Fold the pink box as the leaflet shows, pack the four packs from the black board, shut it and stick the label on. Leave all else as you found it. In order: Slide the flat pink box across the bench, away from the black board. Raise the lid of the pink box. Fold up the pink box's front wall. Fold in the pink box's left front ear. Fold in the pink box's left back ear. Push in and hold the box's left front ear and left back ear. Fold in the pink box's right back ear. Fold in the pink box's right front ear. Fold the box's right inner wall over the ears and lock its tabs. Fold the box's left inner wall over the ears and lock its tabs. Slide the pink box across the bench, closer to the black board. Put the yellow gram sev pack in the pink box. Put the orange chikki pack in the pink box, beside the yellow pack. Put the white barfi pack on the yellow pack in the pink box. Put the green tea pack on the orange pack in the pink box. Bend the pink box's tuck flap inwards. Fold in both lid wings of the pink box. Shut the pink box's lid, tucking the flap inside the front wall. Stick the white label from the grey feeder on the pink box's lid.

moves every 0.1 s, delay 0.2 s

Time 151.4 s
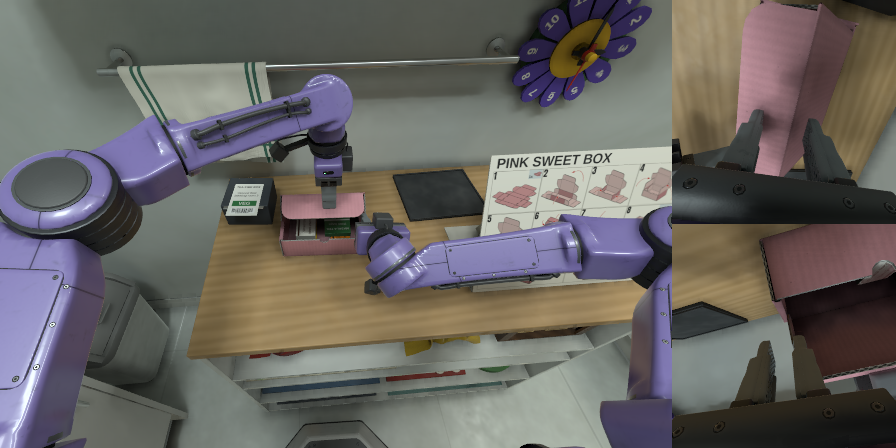C550 R517617352492551586400493495022e601566295 L492606359500600508494492600044e430550299

R506512514463485520500e517499481
R497511519461484522500e503501497
R492510522462485522500e490504512
R489510522465485521500e482511521
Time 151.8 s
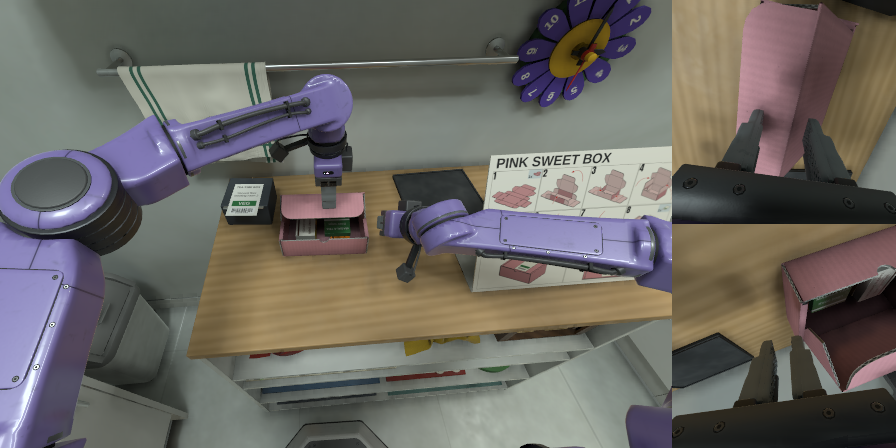C550 R524620353472574562404474488018e613564284 L492606359500600508494492600044e429551299

R487511518472488517500
R485514514480491513500
R485516510
R488518507
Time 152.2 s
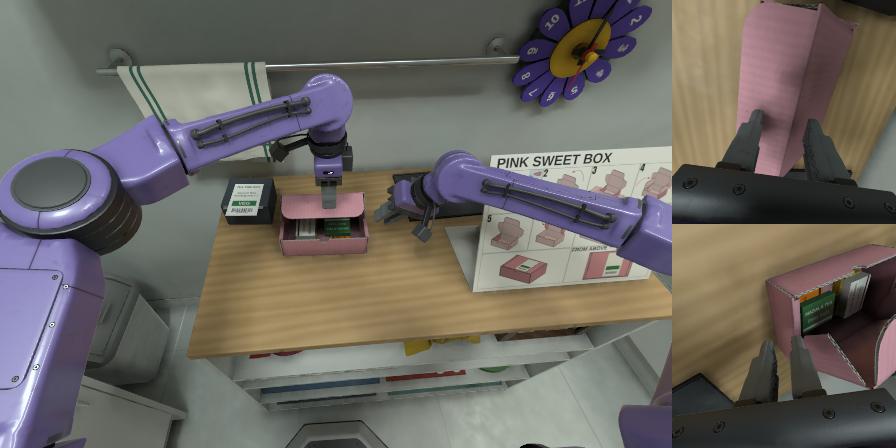C550 R521623360449582525414450489018e609566288 L492606359500600508494492600044e430550298

R492518504
R496517502
R498512501500500500500
hold
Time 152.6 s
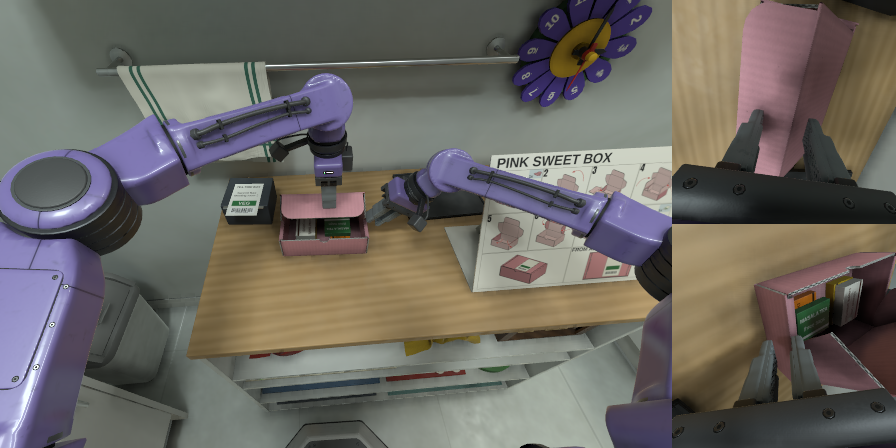C550 R517628362443581514418444490018e604570293 L492606359500600508494492600044e430550298

R499506500500500499497
R499506500 L500501501
hold
hold
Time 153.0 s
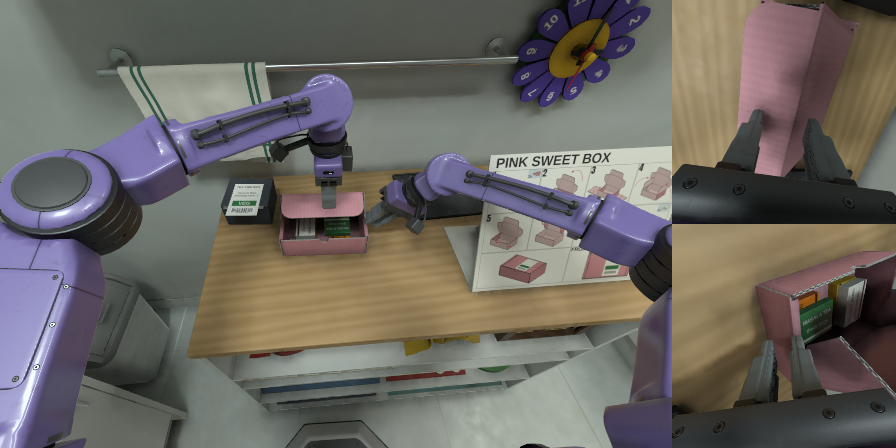C550 R517630363442580515419443490016e604571294 L492606359500600508494492600044e430550299

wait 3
L500501502
L500502503
L499502504
hold
hold
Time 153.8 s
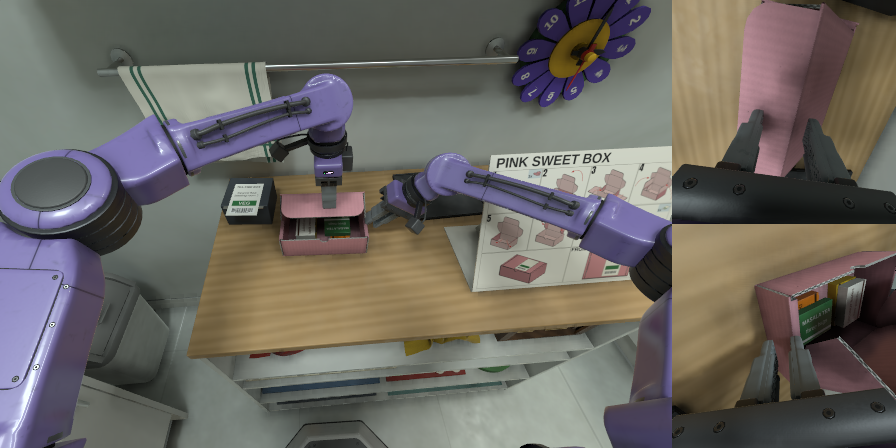C550 R517630363442580515419443490016e604571294 L492605359500600508494492600044e430550299

hold
hold
R500507500 L499507502
R500508500 L498513502499500500500e498509502
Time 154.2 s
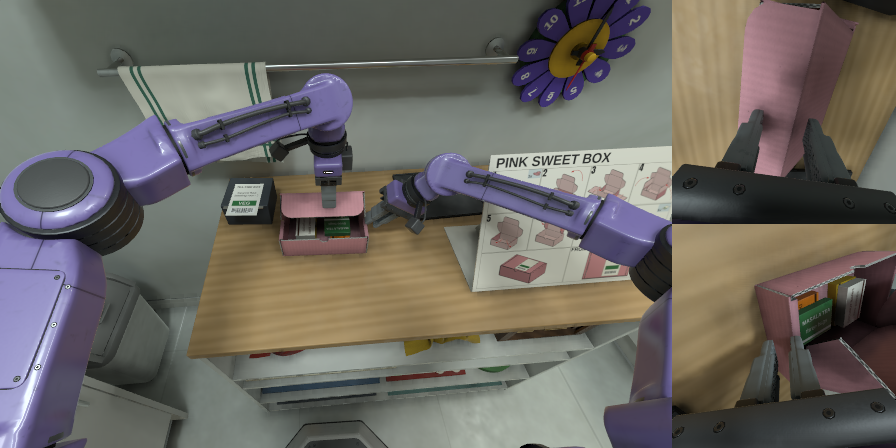C550 R517630363442580515419443490016e604571294 L492606360500600508494492600044e430551299

R500509500 L498518501
L498520501
L498521502499500500500
L498521503499500500504
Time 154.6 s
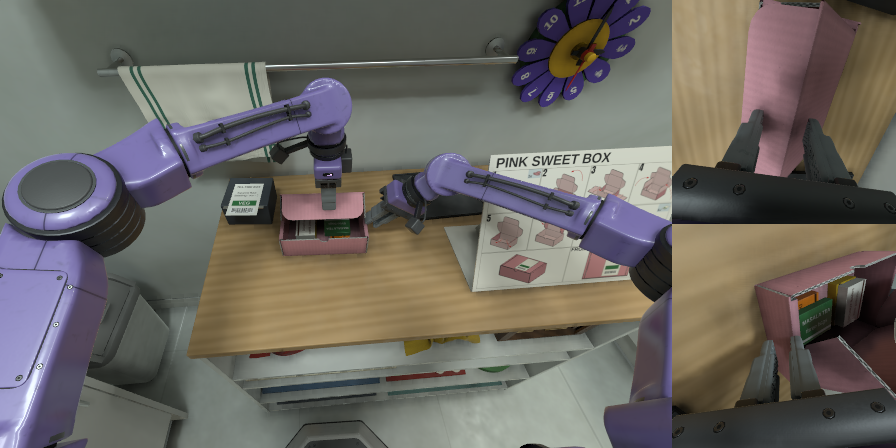C550 R517630363442580515419443490016e604571294 L492608360500600507494493600044e430552300

L498521504502500501500
L499521504506500501497
L500522505510500501500
L500522505511500501500
